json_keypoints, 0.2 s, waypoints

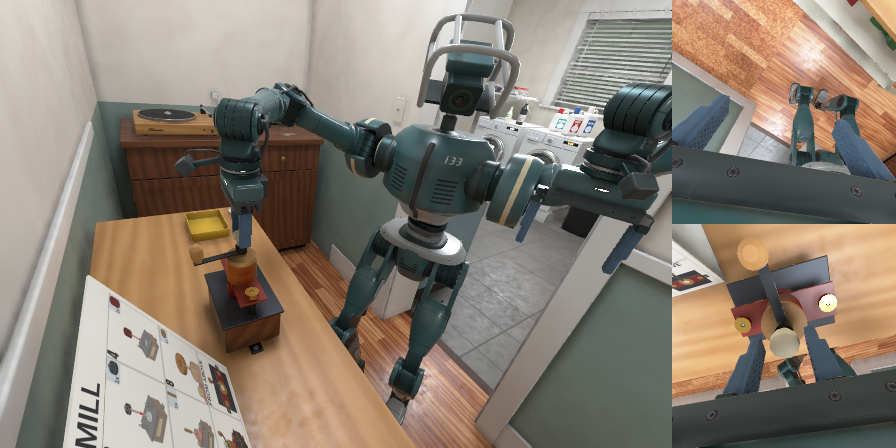R 583 -178 218, 0 -1 -100, -44 -90 1, 43. L 357 312 316, 0 0 -100, 0 -100 0, 110. Base. Camera 912 220 529, -76 -45 -47, -56 82 13
{"right": {"points": [583.3, -177.1, 337.7, 596.8, -149.7, 217.5, 569.3, -206.2, 218.0]}, "left": {"points": [357.0, 312.0, 435.8, 357.0, 247.0, 315.8, 356.9, 377.0, 315.8]}, "base": [0.0, 0.0, 0.000]}

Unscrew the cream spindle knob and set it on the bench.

{"right": {"points": [583.6, -177.3, 338.1, 609.2, -160.4, 217.9, 556.9, -195.2, 218.3]}, "left": {"points": [356.9, 312.1, 436.1, 357.0, 247.1, 316.1, 356.9, 377.1, 316.1]}, "base": [-0.1, -0.1, 0.000]}
